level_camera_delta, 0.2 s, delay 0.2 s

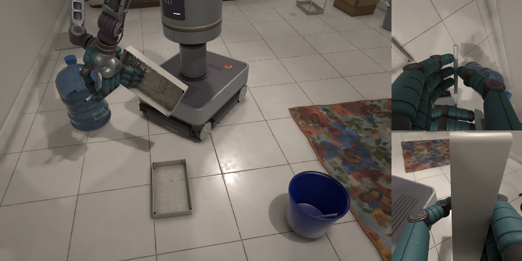R -307 753 1227, 82 47 -33, -32 -10 -94, 0, tips 0 -16 231, 37 10 231, 0 9 231, -37 9 230. L -474 736 1078, -42 90 6, -84 -41 35, 5, tips 0 15 232, 37 -19 234, 0 -19 234, -37 -19 234. Camera 1291, -2 68 74, 100 2 0

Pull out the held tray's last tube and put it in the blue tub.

R500500500500500500500t500523488i500487494m500488495r500489494 L504489490495495502495t500476487i500510496m500511496r500511496
